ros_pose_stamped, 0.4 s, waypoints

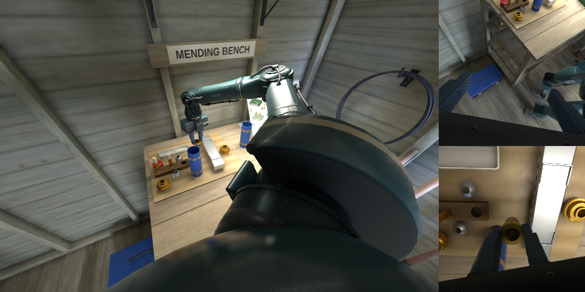R 456 -465 146, 1 0 -100, -31 -95 0, 30. L 377 246 345, 16 -67 -73, -98 -20 -2, 110. Base. Head -57 41. Camera 75 -71 580, 41 -63 -66, -84 -54 0
right_pose: {position: {x: 0.4558, y: -0.4647, z: 0.1459}, orientation: {x: 0.987, y: -0.158, z: 0.003, w: 0.001}}
right_gripper: {position: 0.0304}
left_pose: {position: {x: 0.3768, y: 0.2455, z: 0.3451}, orientation: {x: 0.717, y: -0.590, z: 0.294, w: 0.225}}
left_gripper: {position: 0.1100}
base: {forward: 0.0000, left: 0.0000, turn_left: 0.000}
head: {pan: -0.997, tilt: 0.720}

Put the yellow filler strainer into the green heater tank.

right_pose: {position: {x: 0.3970, y: -0.5403, z: 0.1663}, orientation: {x: 0.960, y: -0.281, z: 0.000, w: -0.002}}
right_gripper: {position: 0.0251}
left_pose: {position: {x: 0.3771, y: 0.2459, z: 0.3450}, orientation: {x: 0.718, y: -0.590, z: 0.294, w: 0.225}}
base: {forward: -0.0002, left: 0.0000, turn_left: 0.000}
